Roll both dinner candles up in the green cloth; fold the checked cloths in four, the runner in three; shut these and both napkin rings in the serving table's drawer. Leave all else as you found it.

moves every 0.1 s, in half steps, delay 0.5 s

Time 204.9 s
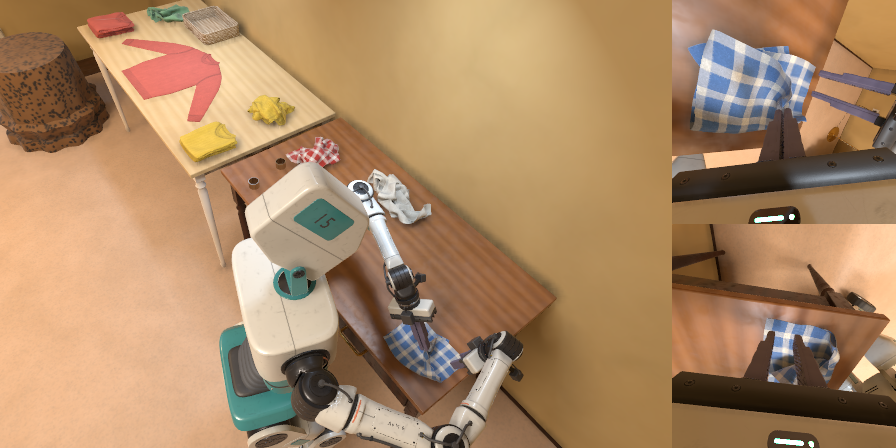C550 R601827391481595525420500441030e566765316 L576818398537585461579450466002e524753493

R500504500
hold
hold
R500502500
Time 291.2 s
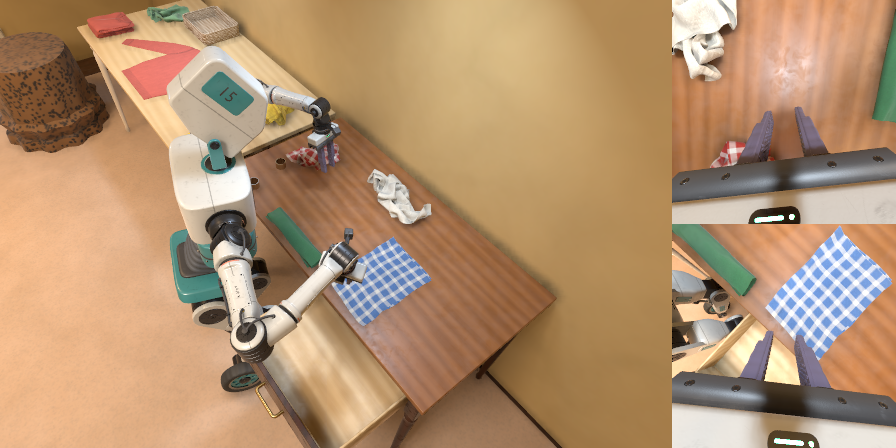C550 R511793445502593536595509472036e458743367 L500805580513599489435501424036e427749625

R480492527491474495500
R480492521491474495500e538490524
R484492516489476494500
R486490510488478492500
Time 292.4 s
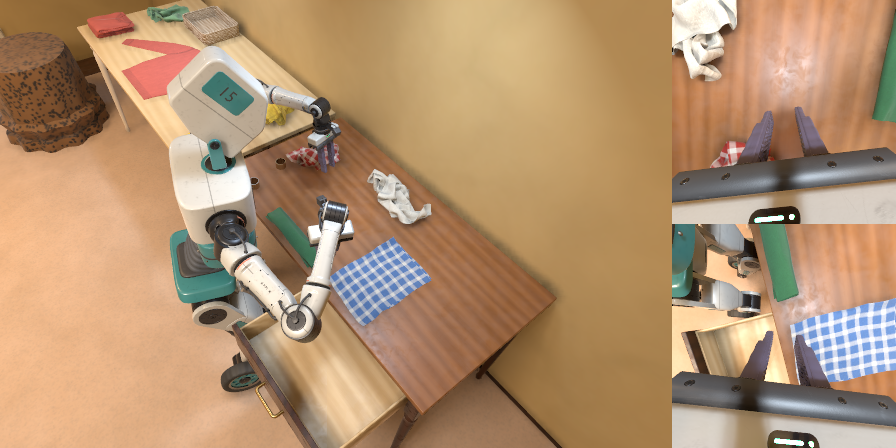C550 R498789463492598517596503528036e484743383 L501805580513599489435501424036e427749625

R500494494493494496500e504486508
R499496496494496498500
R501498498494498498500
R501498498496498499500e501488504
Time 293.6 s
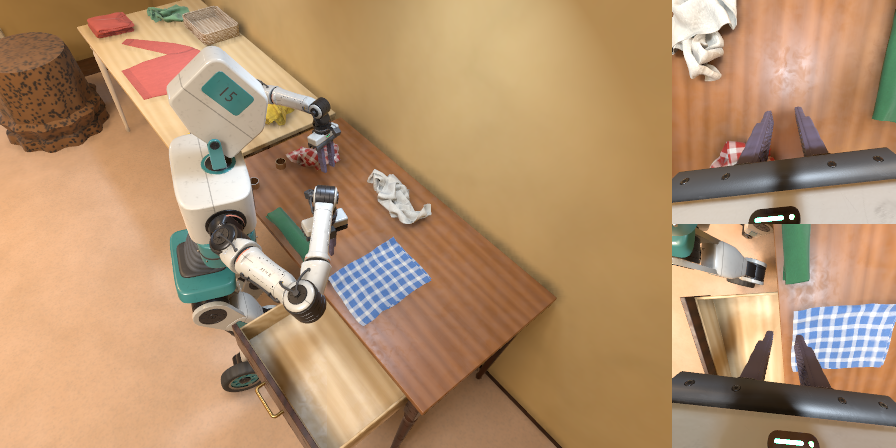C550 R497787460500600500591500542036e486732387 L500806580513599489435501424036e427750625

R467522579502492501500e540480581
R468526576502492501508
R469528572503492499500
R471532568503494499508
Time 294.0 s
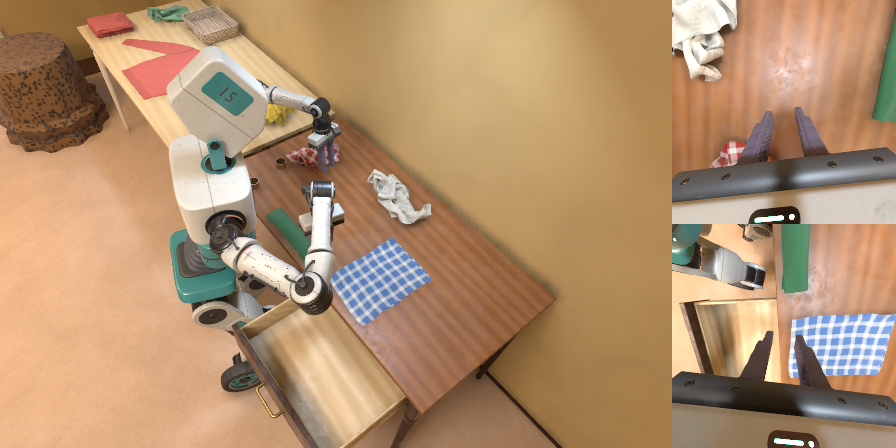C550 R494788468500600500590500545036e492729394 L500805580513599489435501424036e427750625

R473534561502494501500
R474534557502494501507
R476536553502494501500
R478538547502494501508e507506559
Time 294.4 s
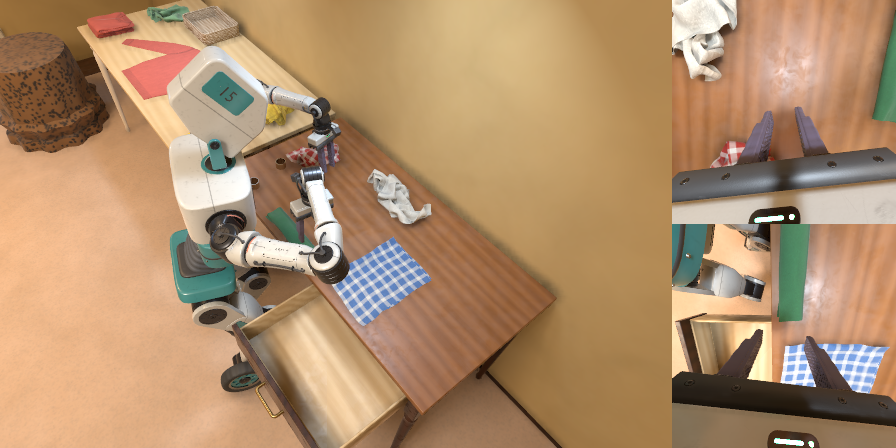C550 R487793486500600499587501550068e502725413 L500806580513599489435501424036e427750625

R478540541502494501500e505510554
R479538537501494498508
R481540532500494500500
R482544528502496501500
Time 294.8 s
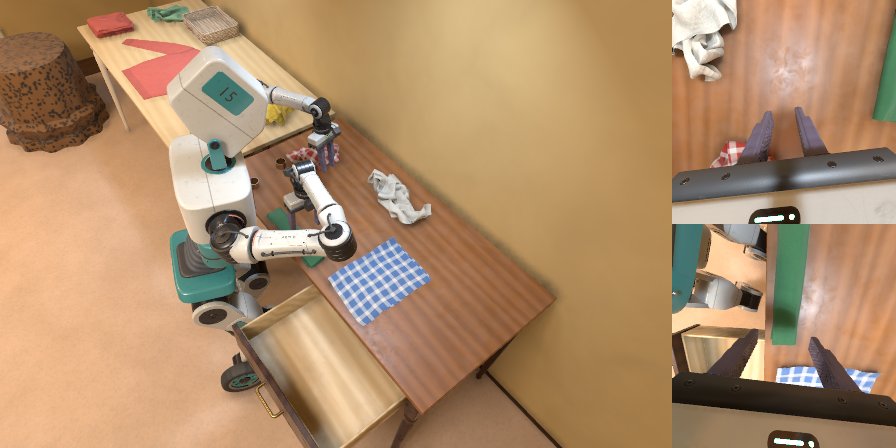C550 R480800499500600500584500554083e507726430 L500805580513599489435501424036e427750625

R483550524
R485554520
R489556515
R492554512
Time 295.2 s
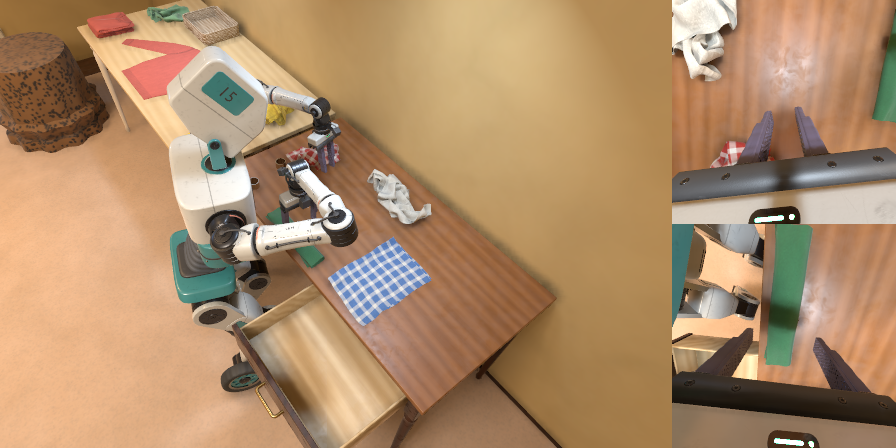C550 R475810510501600499581500558099e508730445 L500806580513599489435501424036e427750625

R496546507
R497536501
R500530500
R500526500
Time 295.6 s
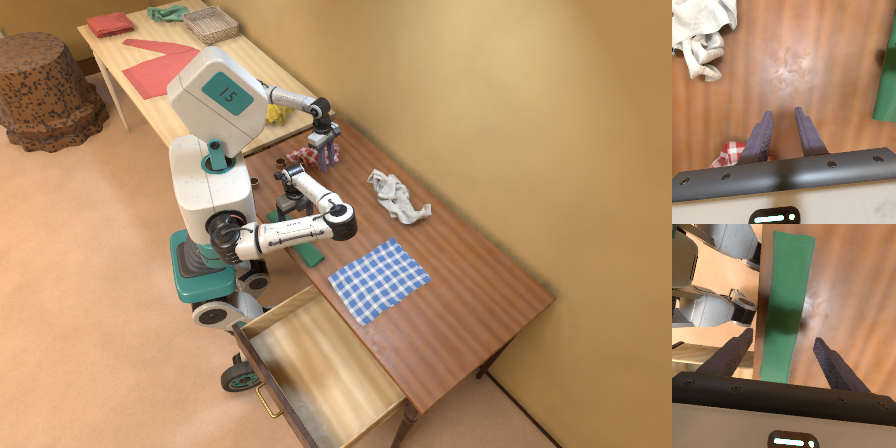C550 R472820514500600500581500559099e509734451 L500805580513599489435501424036e427750625

R500520500
R500514500500498500500
R500508500
hold
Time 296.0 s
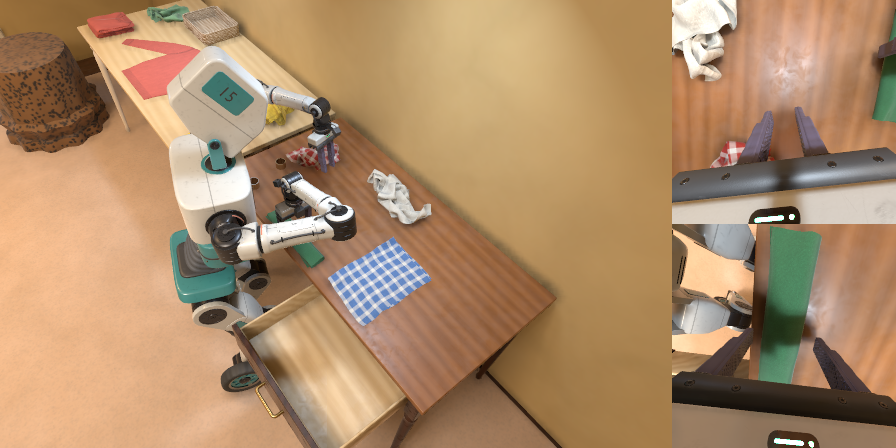C550 R471830516500600500581500559099e509740455 L500805580513599489435501424036e427750625

R500500500
hold
R500500500500500500497
hold
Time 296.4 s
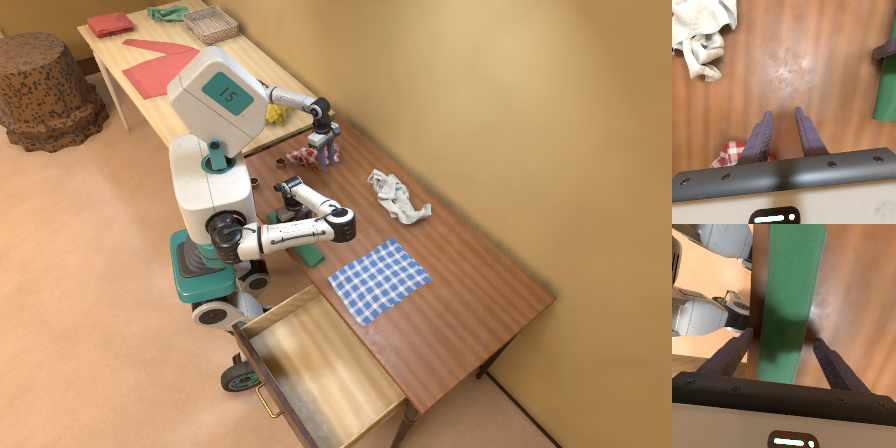C550 R471834516500600500580500560099e509743456 L500805580513599489435501424036e427750625

hold
R500500500500500500497
hold
R500500500500500500497
hold
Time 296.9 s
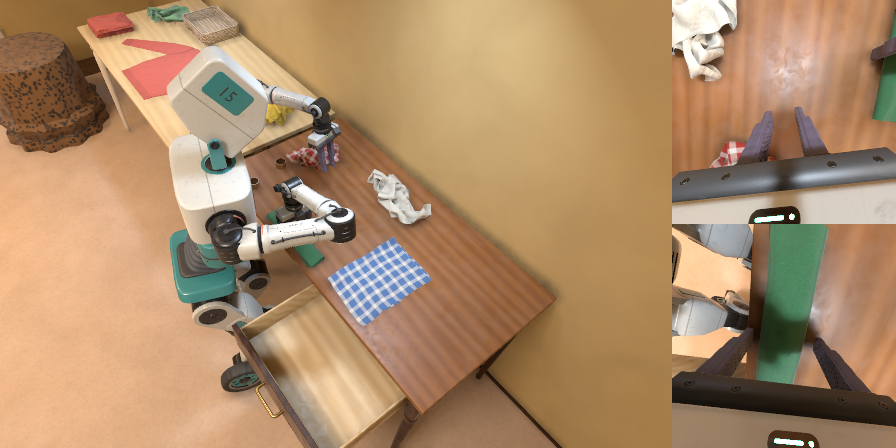C550 R471835516500600500580500560097e509744456 L500806580513599489435501424036e427750625

R500500500500500500497
hold
R500500500500500500497
hold
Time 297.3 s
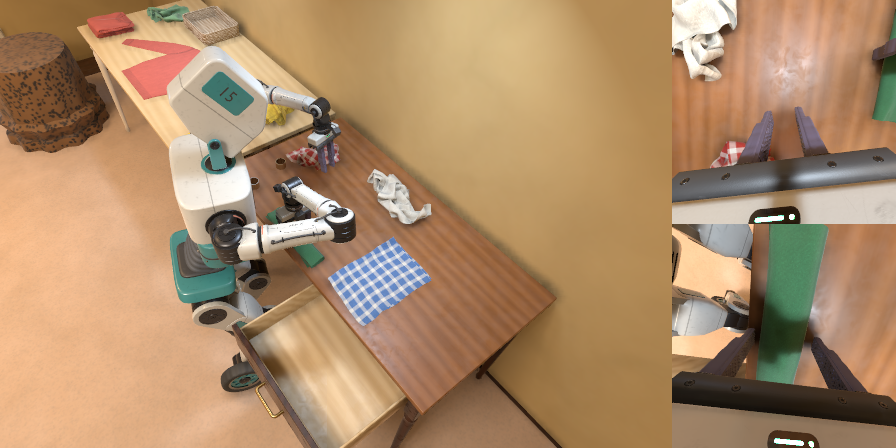C550 R471835516500600500580500560090e509744456 L500806580513599489435501424036e427750625

R500500500500500500497
hold
R500500500500500500497
hold
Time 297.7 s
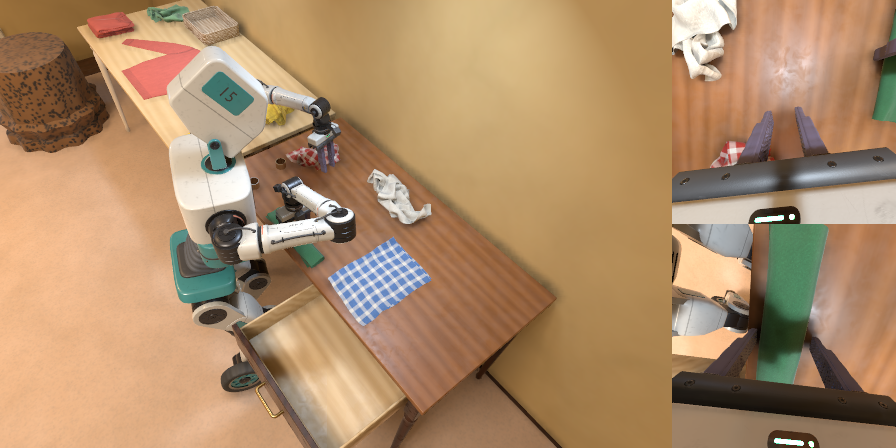C550 R471835516500600500580500560084e509744456 L500806580513599489435501424036e427750625

R500500500500500500497
hold
R500500500500500500497
hold
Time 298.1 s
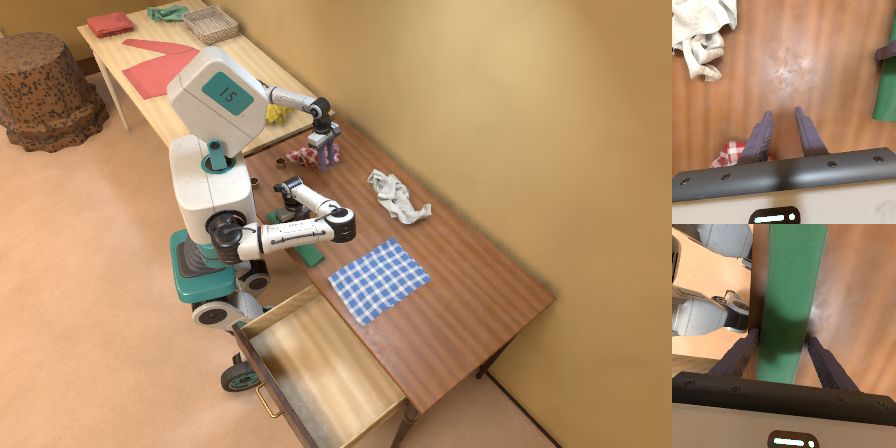C550 R471835516500600500580500560078e509744456 L500806580513599489435501424036e427750625

R500500500500500500497
hold
R500500500500500500497
hold
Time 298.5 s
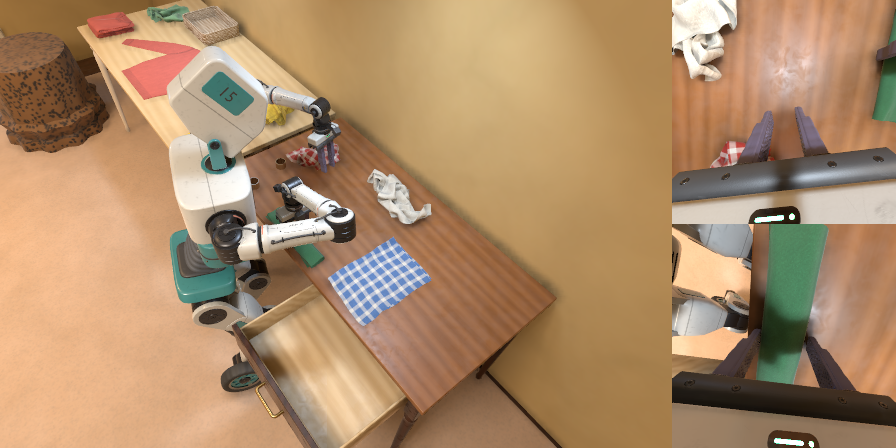C550 R471835516500600500580500560072e509744456 L500806580513599489435501424036e427750625

R500500500500500500497
hold
R500500500500500500497
hold
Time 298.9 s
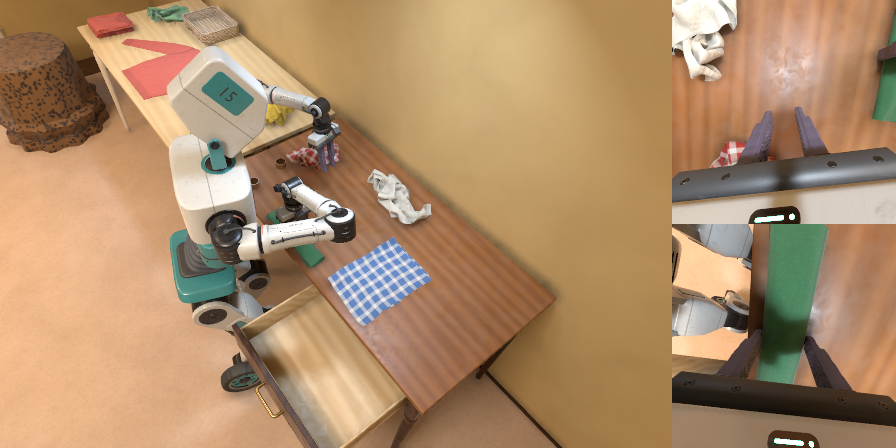C550 R471835516500600500580500560066e509744456 L500806580513599489435501424036e427750625

R500500500500500500497
hold
R500500500500500500497
hold
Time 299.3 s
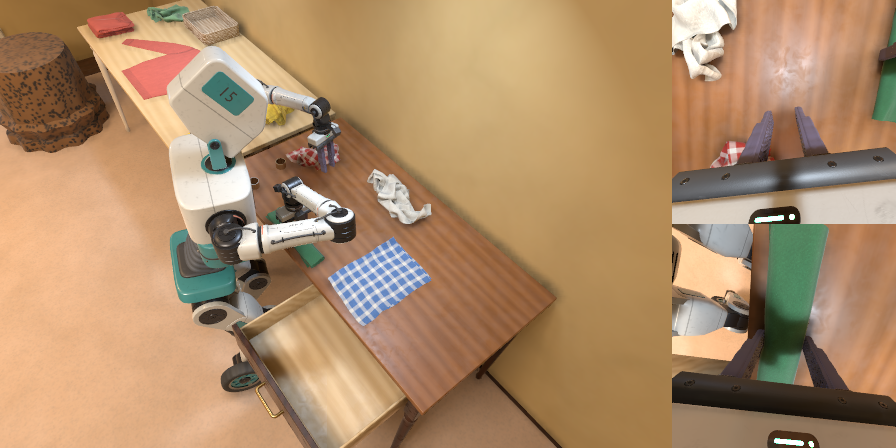C550 R471835516500600500580500560060e509744456 L500806580513599489435501424036e427750625

hold
R500500500500500500497
hold
R500500500500500500497
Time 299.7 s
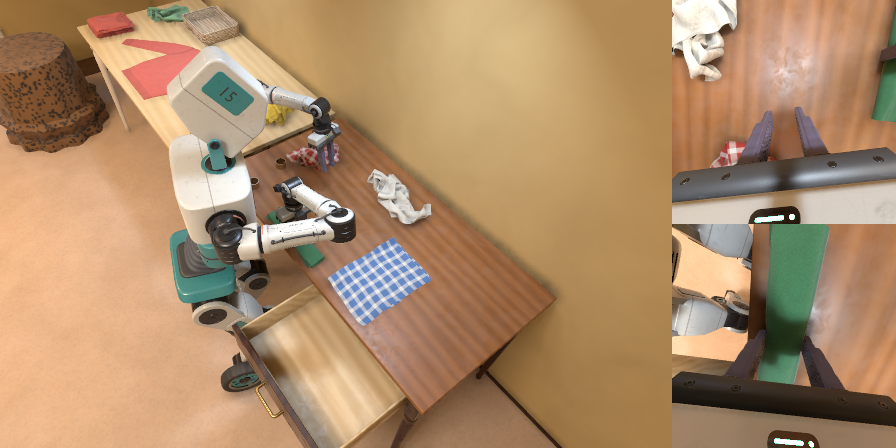C550 R471835516500600500580500560054e509744456 L500806580513599489435501424036e427750625

hold
R500500500500500500497
hold
R500500500500500500497
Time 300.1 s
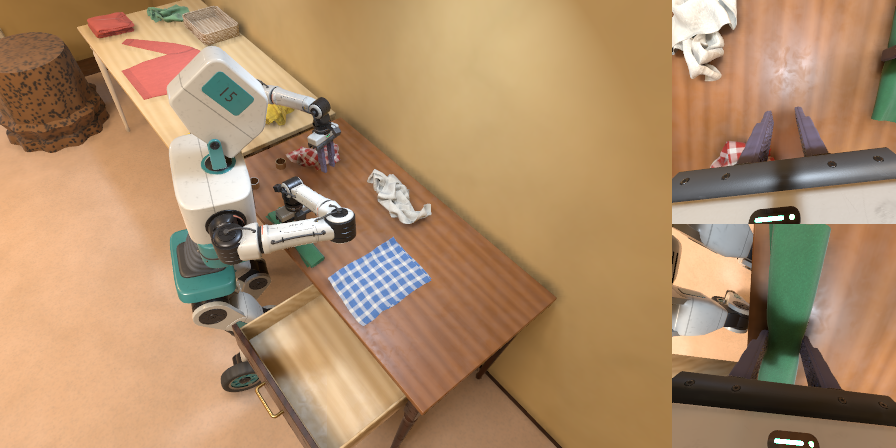C550 R471835516500600500580500560052e509744456 L500806580513599489435501424036e427750625

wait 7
R502492501
R502484501
R502480501500500500497
R500476500
R501472498500500500497
R503468497
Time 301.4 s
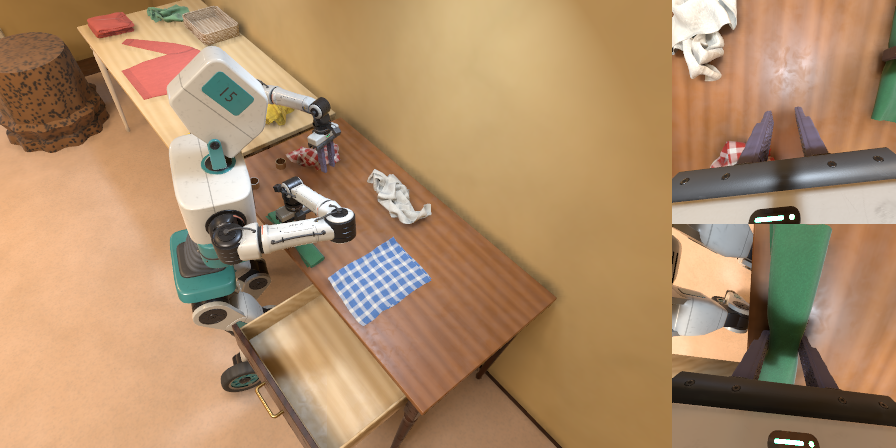C550 R471835516500600500580500560047e509744456 L500806580513599489435501424036e427750625

R506464496
R504462495e497470490
R505458491
R508452490
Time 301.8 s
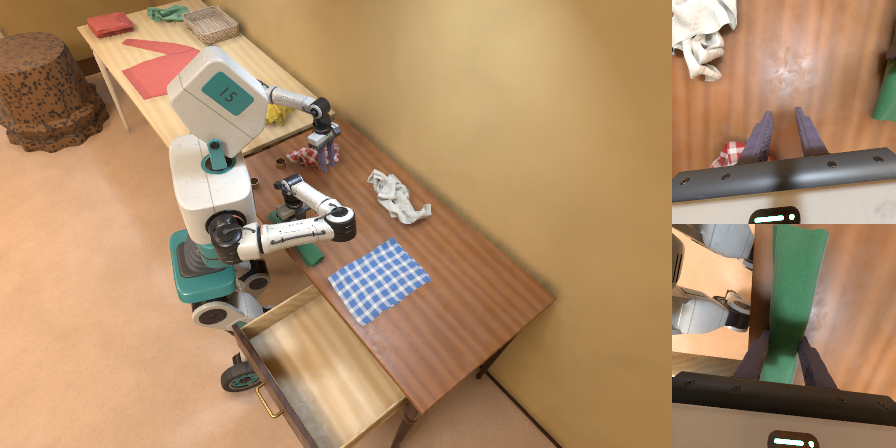C550 R471831516500600500580500560046e509741455 L500806580513599489435501424036e427750625

R508448490
R508452490
R506470494
R503488499
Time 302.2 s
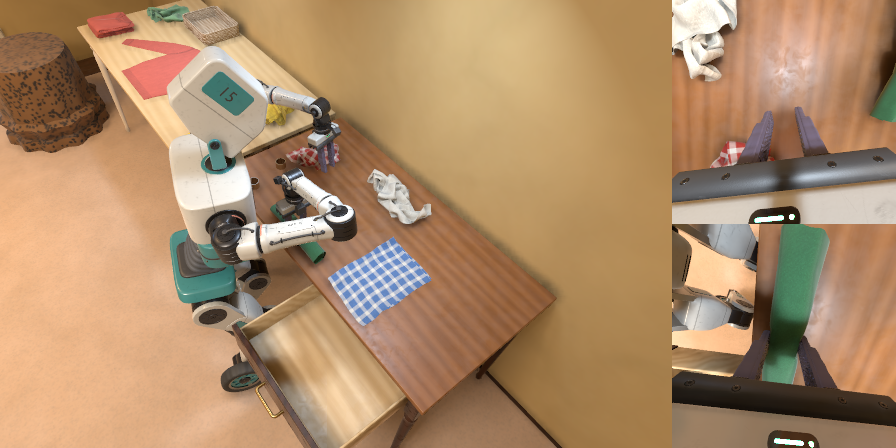C550 R472823515500600500580500560046e509736453 L500806580513599489435501424036e427750625

hold
R500500500
hold
hold
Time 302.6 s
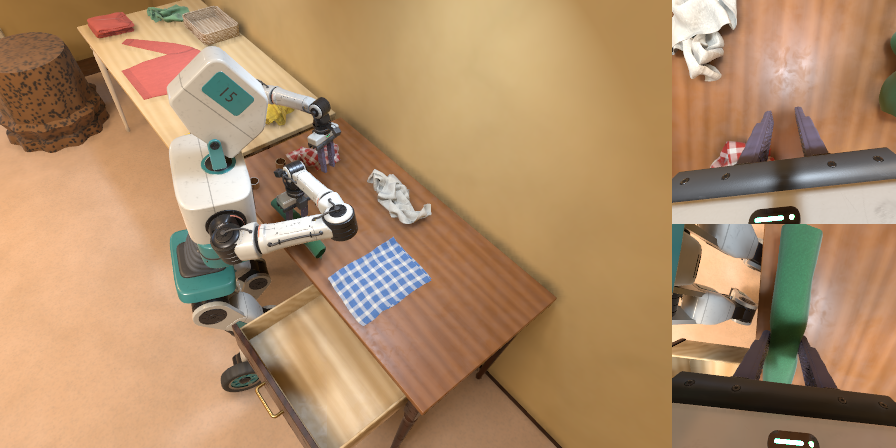C550 R473813513500600500580500560046e508731448 L500805580513599489435501424036e427750625

hold
hold
hold
hold
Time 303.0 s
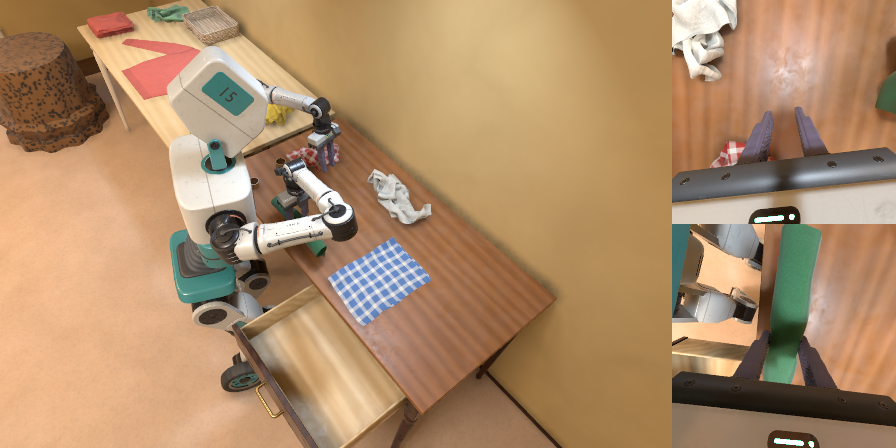C550 R474811513500600500580500560045e508730447 L500806580513599489435501424036e427750625

hold
hold
hold
hold
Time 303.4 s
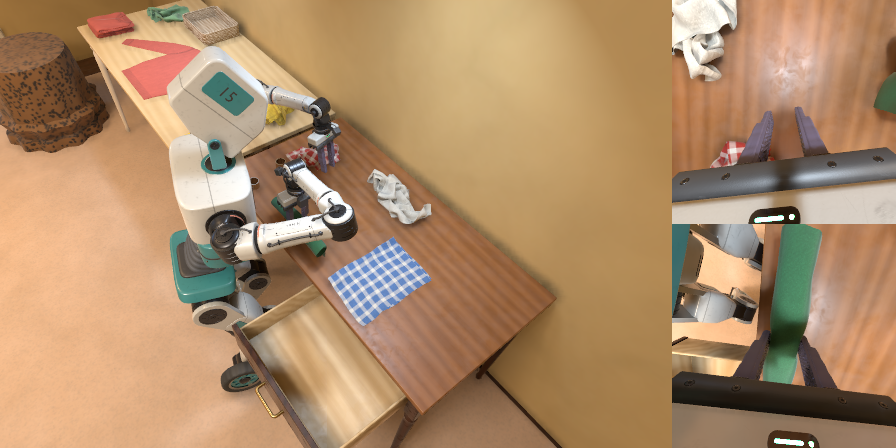C550 R474811513500600500580500560045e508730447 L500806580513599489435501424036e427750625

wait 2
R513478481500502500500
R525458464500504500500
R531452453500506500500
R529456451
R530466449500504500500
R533476448500506500500
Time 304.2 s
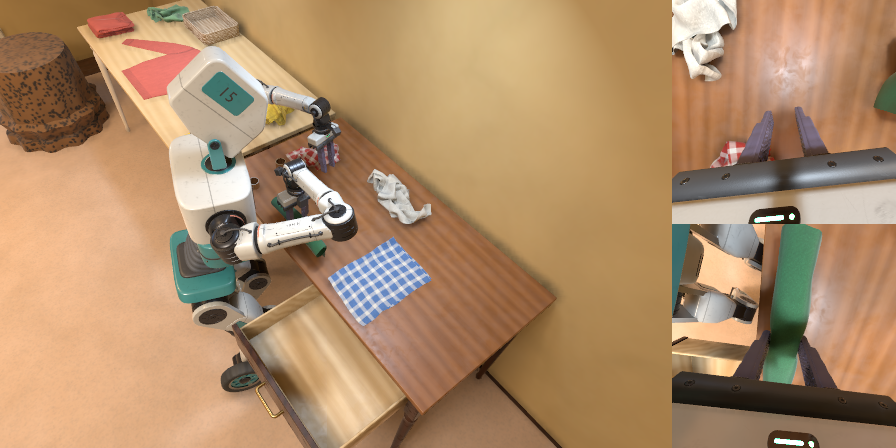C550 R474811513500600500580500560045e508730447 L500806580513599489435501424036e427750625

R534488442500508500500
R536494438498508499500e482504428
R536496432498508499500e475504424
R537496428498510499500
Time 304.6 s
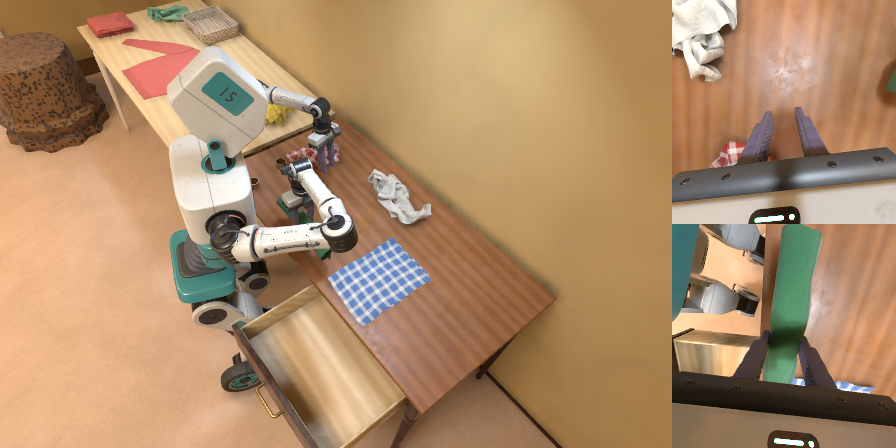C550 R479802503500600500582500557046e507726434 L500806580513599489435501424036e427750625

R538496424500510500500
R537496422500510500500
R536498419498510499500
R536498419498510499500
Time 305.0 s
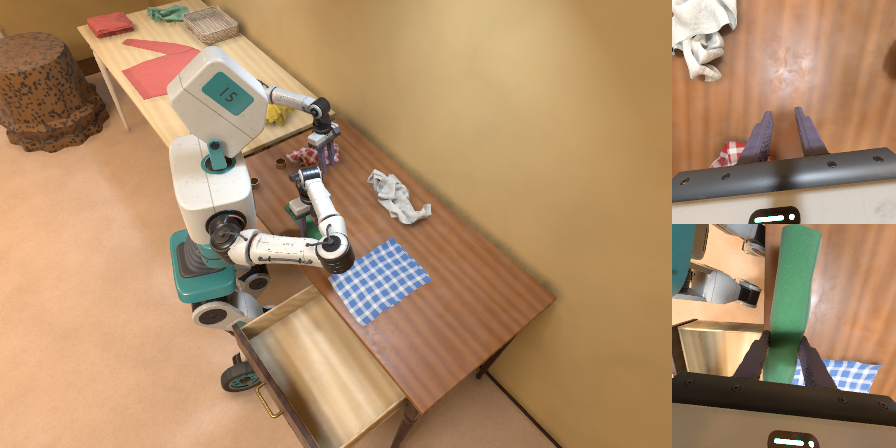C550 R487799491500600501585500553046e504727417 L500805580513599489435500424036e427750625

R534498419498510499500
R531498420498510499500
R526498422498512499500
R524498424498512499500
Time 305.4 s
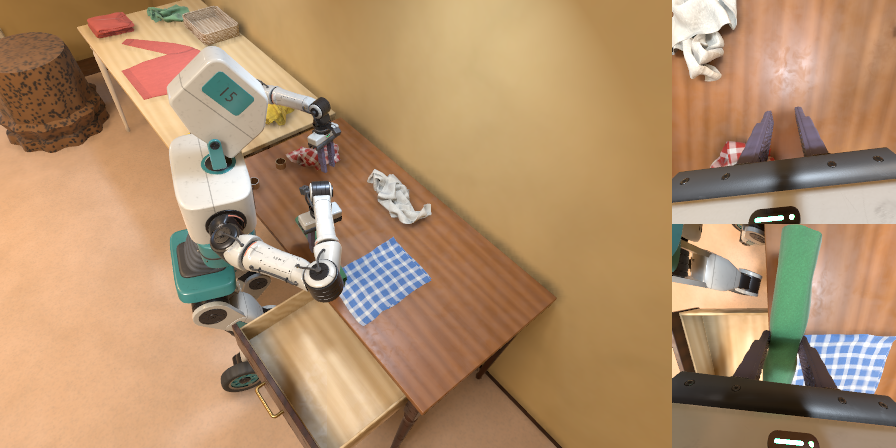C550 R495798475500600501589500547046e496731399 L500806580513599489435500424036e427750625

R520500422498512499500
R516502421500512500500
R509506417500514500500
R505508411498514499500
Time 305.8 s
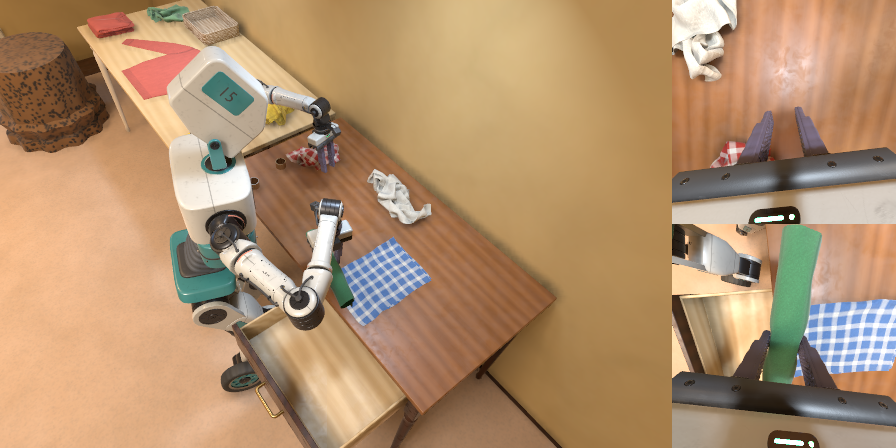C550 R502798457500600501592500540046e484737384 L500806580513599489435500424036e427750625

R502510408498514499500
R499512409498514499500
R496516412498514499500e432528481
R493516415498514499500e437528485
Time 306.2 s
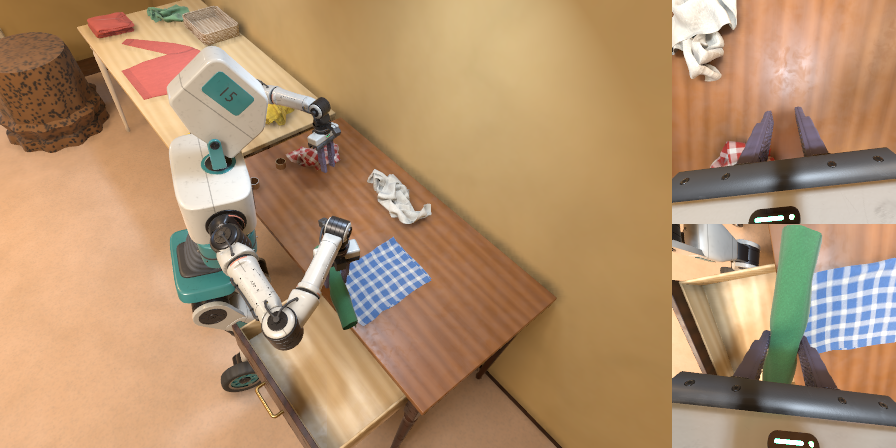C550 R507798440500600501595500531046e472743374 L500806580513599489435500424036e427750625

R490518423500514500500e446528492
R490520429499514502500
R491522440498514499500
R489524452498514499500
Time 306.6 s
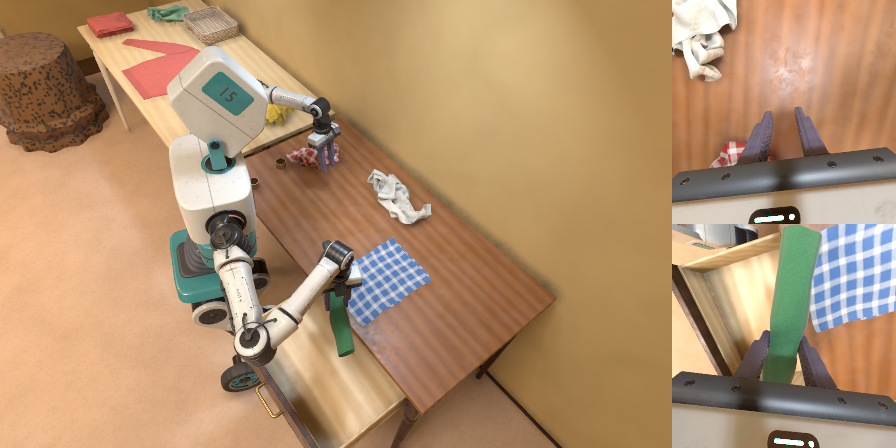C550 R507801420500600501598499521046e456749367 L500805580513599489435500424036e427750625

R489526463498512499500
R491530470496508499500
R492538474495508496500
R491544476495508496500e472510501
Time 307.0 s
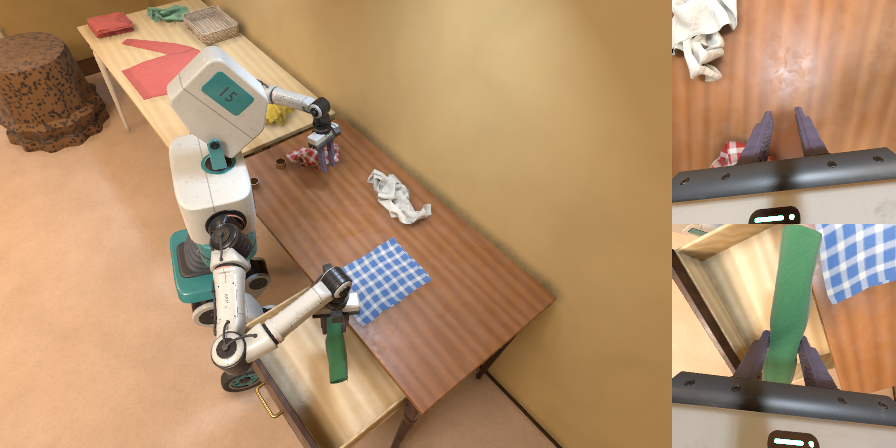C550 R506805403500600501599500510046e443755364 L500805580513599489435501424036e427750625

R491550482497508497500e474512502
R494548487497506497500
R496530492
hold
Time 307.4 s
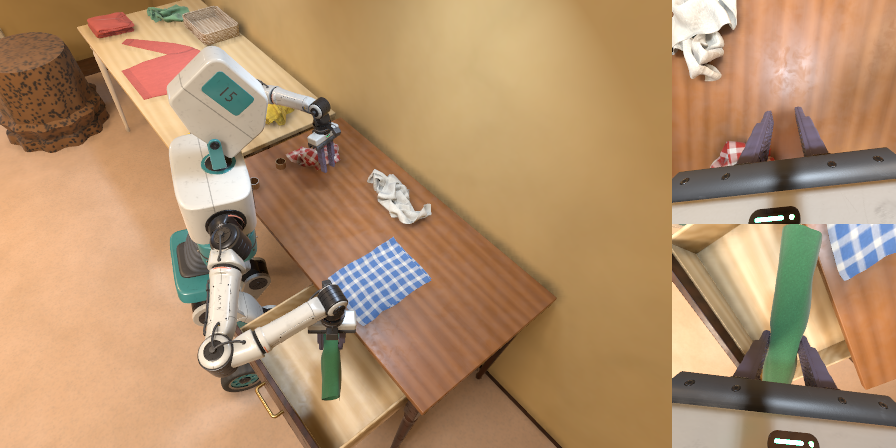C550 R503811394501600500600499502046e435757364 L500806580513599489435501424036e427750625

hold
hold
hold
hold
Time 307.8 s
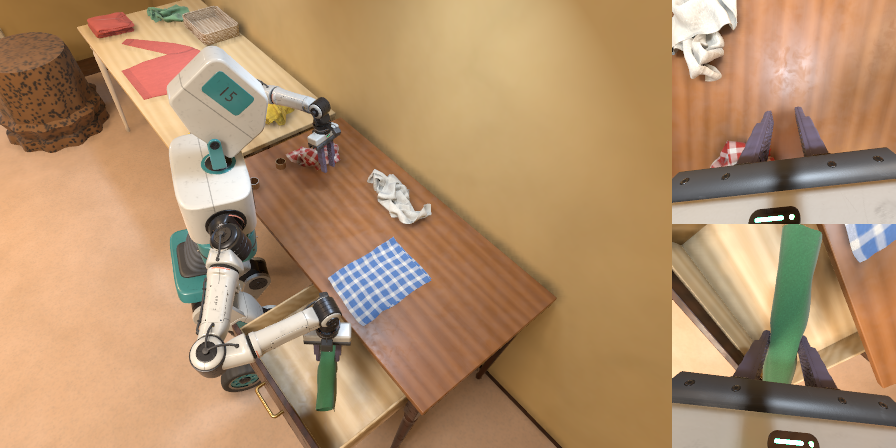C550 R502821390503600497600497496046e430758364 L500805580513599489435501424036e427749625

hold
hold
hold
R500524500498498499500
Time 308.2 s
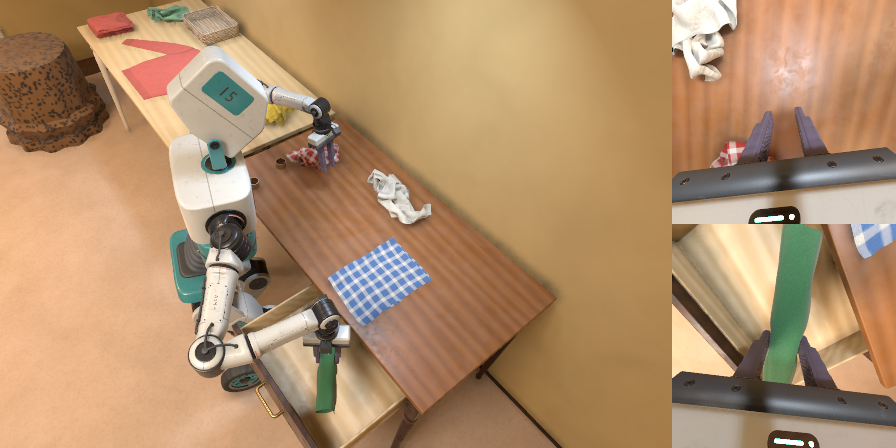C550 R501823389503600496600496496046e429758364 L500806580513599489435501424036e427749625

R500550500498496499500
R500558500500496500500e500502500
R500554500500496500500
R500550500500496500500
R500546500500496500500
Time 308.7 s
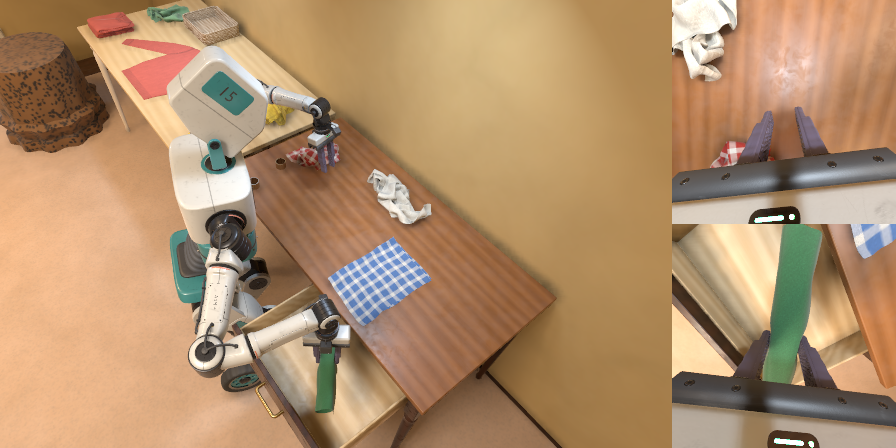C550 R502823389504600496600496496046e429758364 L500806580513599489435501424036e427749625

R500544500
R500542500500502500500e511500499
R503540499500504500500e513504500
R504536499501504498500e519492500
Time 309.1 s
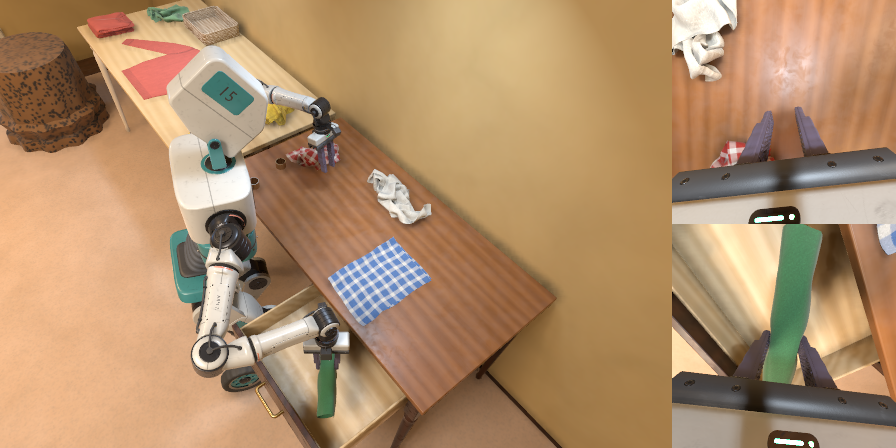C550 R502836389504600496600496499046e430758364 L500805580513599489435501424036e427749625

R503530499501506498500e515486499
R503522499500508500500e517490499
R506514500500514500500e522484499
R509506503501522498500e521486501
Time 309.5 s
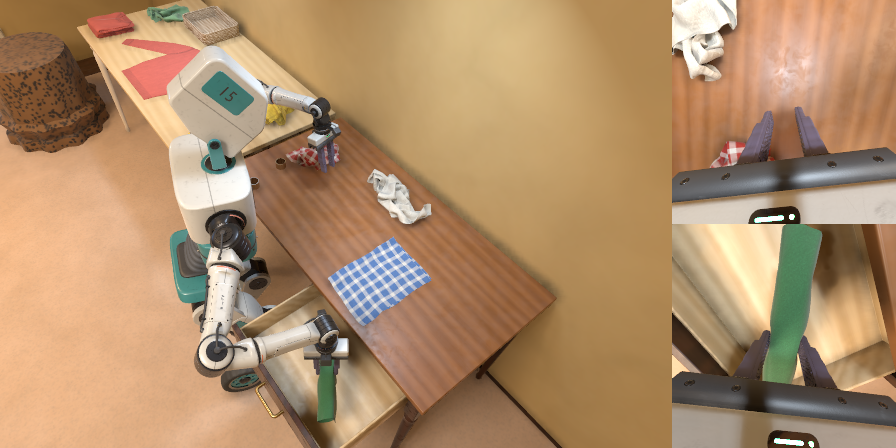C550 R502846389503600496600497500046e433757364 L500806580513599489435501424036e427750625

R511502504501526498500e516494501
R515502505503530499500
R515502505503532499500
R514502503501530498500
